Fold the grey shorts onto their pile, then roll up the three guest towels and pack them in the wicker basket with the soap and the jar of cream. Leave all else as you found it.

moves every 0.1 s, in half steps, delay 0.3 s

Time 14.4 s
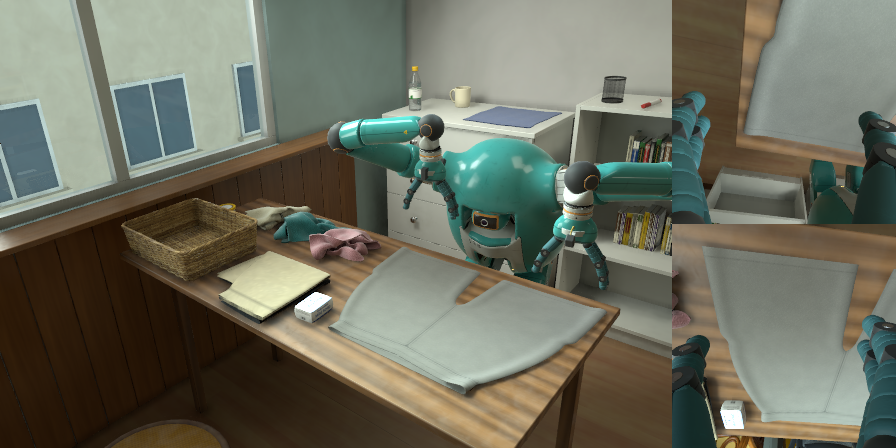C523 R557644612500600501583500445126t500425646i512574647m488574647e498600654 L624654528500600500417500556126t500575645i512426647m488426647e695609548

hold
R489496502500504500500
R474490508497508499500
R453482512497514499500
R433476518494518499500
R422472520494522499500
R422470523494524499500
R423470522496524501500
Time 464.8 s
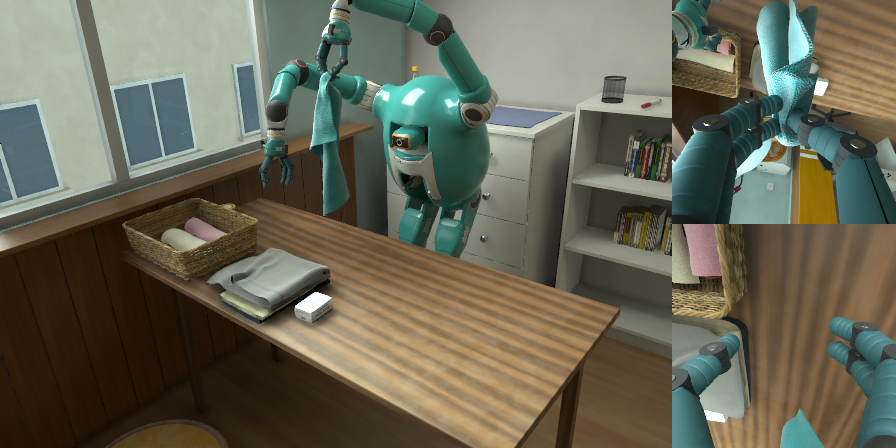C523 R441642683490599487561516578077t500453645i512546647m488546647e460565761 L491553665475593472584506446002t500510646i512491647m488491647e574529686

B505520501
B506522501
B507525500
B507528500
L501500497 B508529500
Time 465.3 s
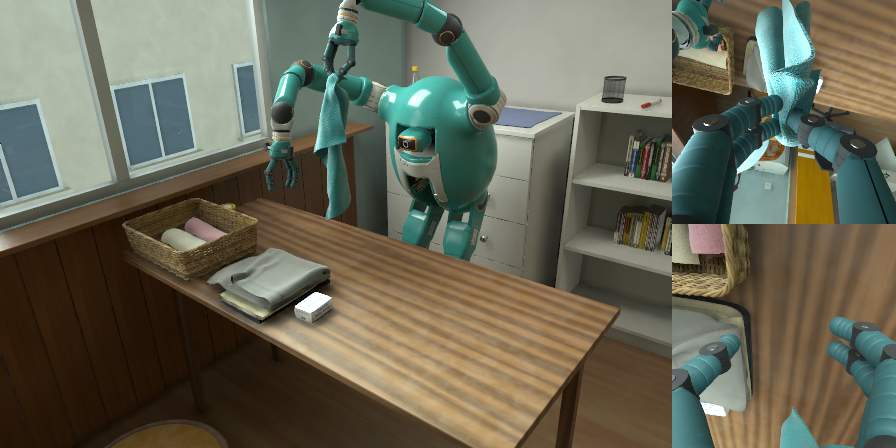C523 R447642674490599487560516578077t500453645i512546647m488546647e465565753 L497553656474593473584507446002t500510646i512491647m488491647e581529677

B508531501
B509533501
B509534501
B509535500
B509537501
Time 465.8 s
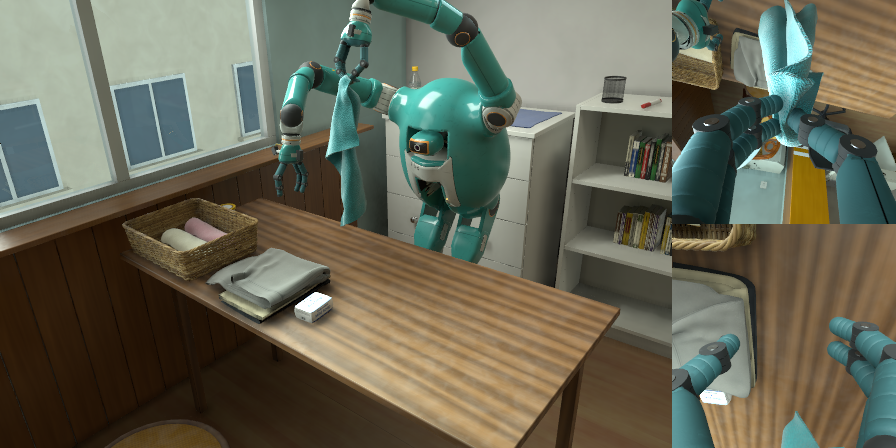C523 R456642660490599487560516578077t500453645i512546647m488546647e474565738 L506553642475593472584507446002t500510646i512491647m488491647e590529663

B510538501
B511539501
B511539500
B510540501
B510540501
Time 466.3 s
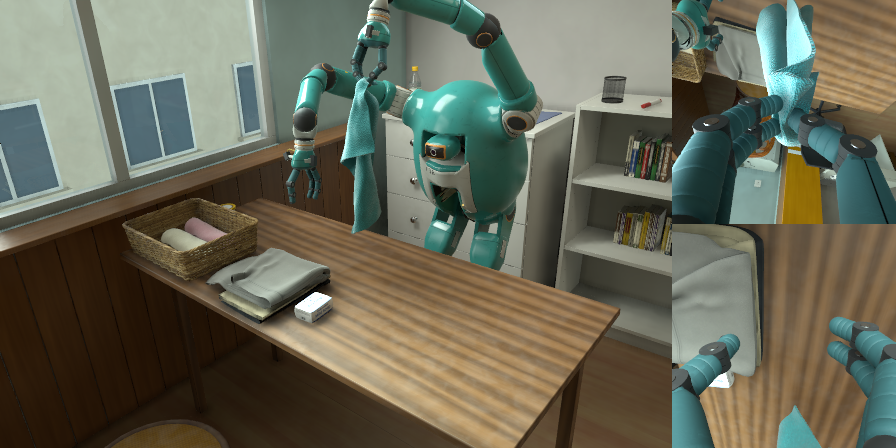C523 R467642642490599487560516578077t500453645i512546647m488546647e486565721 L518553624475593472584507446002t500510646i512491647m488491647e601529645

B510540501
B511540500
B511540501
B511539501
B510539501
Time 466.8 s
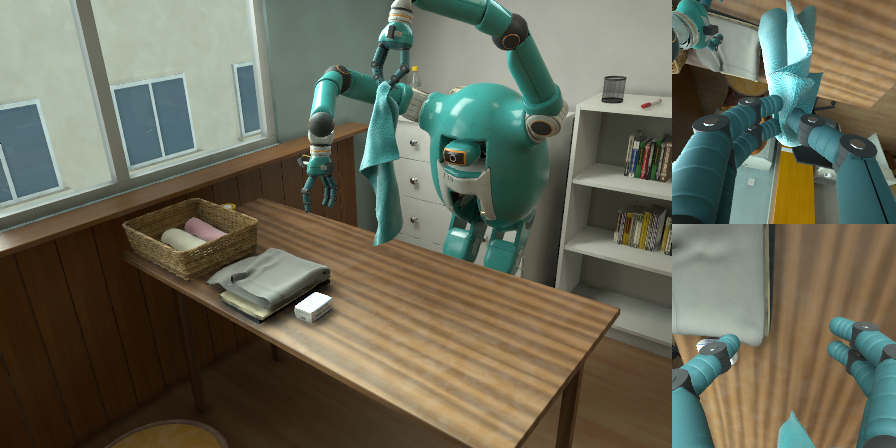C523 R480642623490599487560516578077t500453645i512546647m488546647e498565702 L530553605475593472584507446002t500510646i512491647m488491647e614529627

B510538500
B509536500
B509535501
B509534501
B509533501
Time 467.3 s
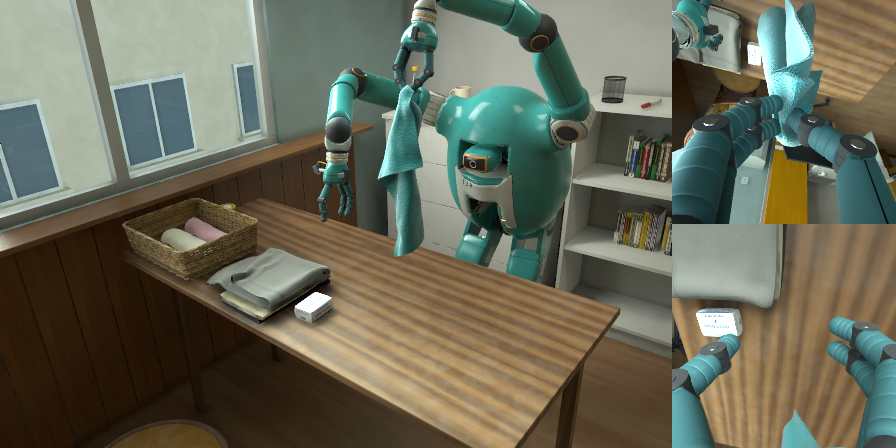C523 R492642605490599487560516579077t500453645i512546647m488546647e510565683 L542553587475593472584507447002t500510646i512491647m488491647e625529609

B508530501
B507528500
B507526500
B506524500
B506522501
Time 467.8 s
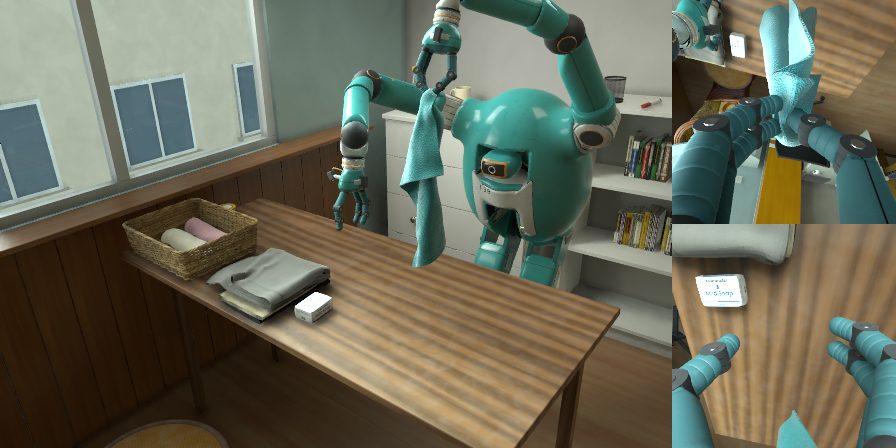C523 R502642590490599487560516579077t500453645i512546647m488546647e519565668 L552553572475593472584507447002t500510646i512491647m488491647e635529594

B505520501
B504517500
B504514500
B503511500
B502508500
